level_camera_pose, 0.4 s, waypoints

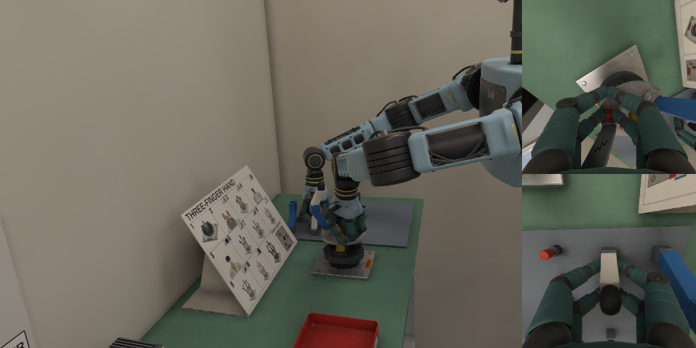R 125 631 1454, -2 100 0, -93 -2 38, 14, tips 19 -15 130, 19 16 131, -19 6 127, -19 -6 127. L 177 558 1165, -2 98 19, -62 -16 77, 0, tips 19 4 130, 19 -7 131, -19 -11 131, -19 11 131. Base. Camera 674, -3 29 96, 100 10 0
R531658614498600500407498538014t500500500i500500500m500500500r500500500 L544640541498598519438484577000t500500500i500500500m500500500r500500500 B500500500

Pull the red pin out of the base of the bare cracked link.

R531658614498600500407498538023t500494500i500506500m500507501r500493501 Lt500489494i500518490m500520490r500481490
